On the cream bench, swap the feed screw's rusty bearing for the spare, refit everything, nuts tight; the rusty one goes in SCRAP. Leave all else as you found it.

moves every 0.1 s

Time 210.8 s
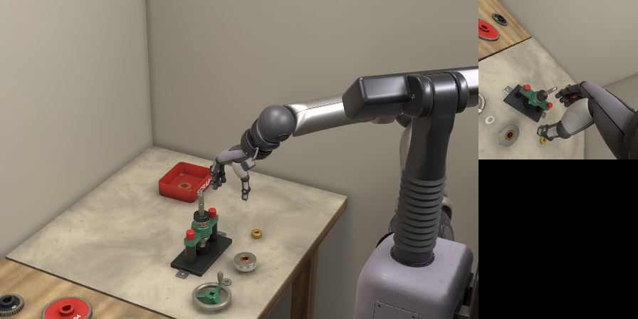C529 R499710586500600500419500559060t513503604i518576606m504576605r490576602e588664596

R525552487500487499500
R516553490500488500500
R510550493500489500500
R506544495500491500500
R504537497500492500500
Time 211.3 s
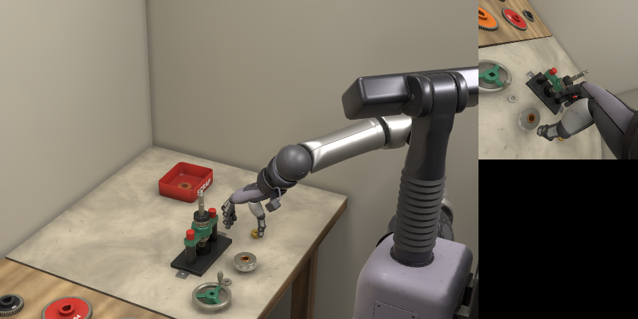C529 R505730583500600500411500545060t513503604i518576606m504576605r490576602e595679602

R502529498500494500500
R501518498
hold
hold
hold
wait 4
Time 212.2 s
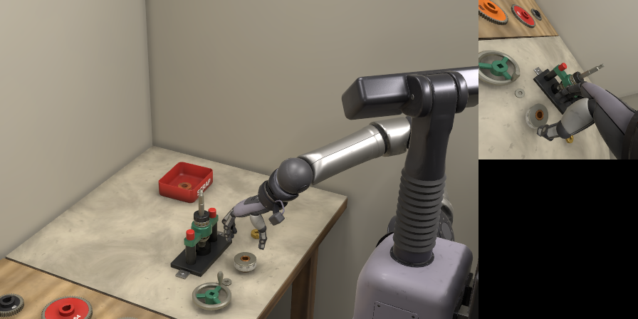C529 R505737582500600500409500541060t513503604i518576606m504576605r490576602e596682603

R500509499
R500519499
R500526499
R500527499
R500524499
